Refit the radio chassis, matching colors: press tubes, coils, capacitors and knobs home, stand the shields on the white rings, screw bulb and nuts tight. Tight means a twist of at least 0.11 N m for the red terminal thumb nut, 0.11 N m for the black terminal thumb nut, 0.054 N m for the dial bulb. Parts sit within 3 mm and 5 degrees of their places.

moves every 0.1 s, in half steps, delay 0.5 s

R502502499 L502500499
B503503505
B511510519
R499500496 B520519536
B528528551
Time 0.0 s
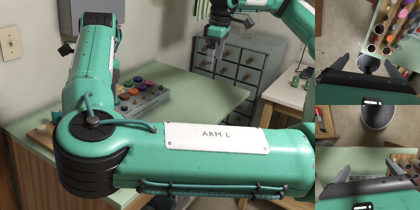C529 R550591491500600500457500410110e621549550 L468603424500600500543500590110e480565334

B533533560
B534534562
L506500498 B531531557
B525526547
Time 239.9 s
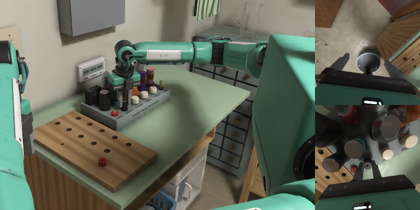C529 R474649516499600500590501543024e566596534 L436603364500600500515500599110e473565281

R500502497499596498500
R500502497499560498500
R500502497499522498500
hold
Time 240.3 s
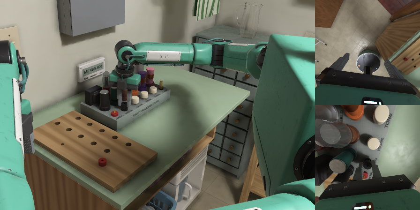C529 R475649516500600500595500468024e566598533 L436602364500600500515500599110e473565281

hold
R502500499500500500500
hold
hold
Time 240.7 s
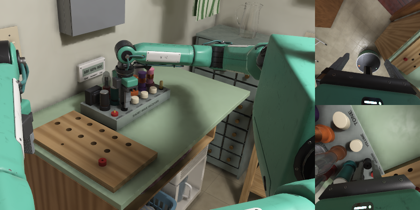C529 R475649516500600500557500418024e566600533 L436603364500600500515500599110e473565281

hold
R502500499500500500510
R502500499500500500508
R502500499500496500500
R500502497500464500500
R500502497498422501500
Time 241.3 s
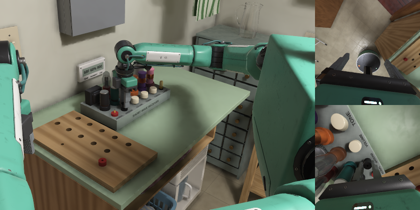C529 R475649516500600500555500417024e566600533 L436603364500600500515500599110e473565281

R500502497498400501500
R502500499500398500500
R502500499500396500500
R502500499501396502500
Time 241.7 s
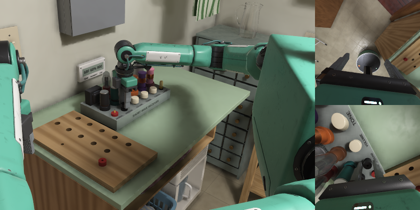C529 R475649516500600500559500419032e566600533 L436603364500600500515500599110e473565281

R503500500501396502500
R502500499500394500500
R502500499498396501500
R503500498498396501500
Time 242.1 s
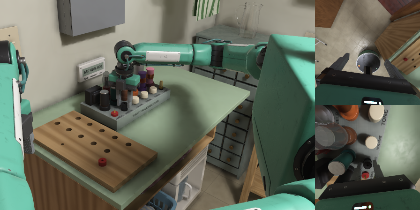C529 R474649516501600499598499479032e566598533 L436603364500600500515500599110e473565281

R503500498501396502500
R502500499501396502500
R502500499500396500500
R502500499500396500500
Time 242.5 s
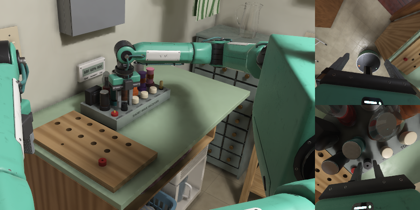C529 R474649516500600500584500554032e566597534 L436603364500600500515500599110e473565281

R502500499498396501500
R502500499498396501500
R502502499500396500500
R502502499501394502500
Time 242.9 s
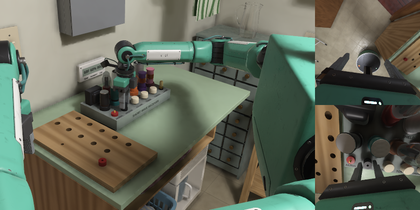C529 R474649516500600499521501598032e566595534 L436603364500600500515500599110e473565281

R503500498498394501500
R503500498500394500500
R502500499500396500500
R502500499498396501500
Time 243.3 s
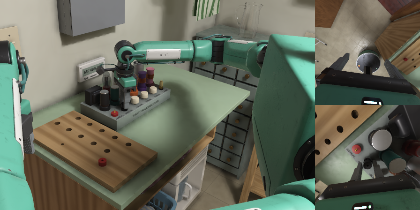C529 R474649516500600499446501584032e566594534 L436603364500600500515500599110e473565281

R502500499498396501500
R503500498501396502500
R503502498501394502500
R502500499500394500500
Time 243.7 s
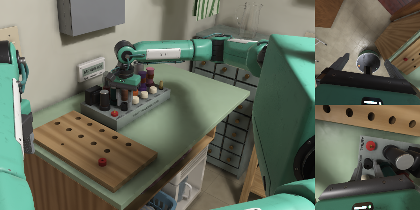C529 R475649516500600499402501521032e566593535 L436603364500600500515500599110e473565281

R502500499500396500500
R502500499500398500500
R502500499500430500500
R502500499500472500500
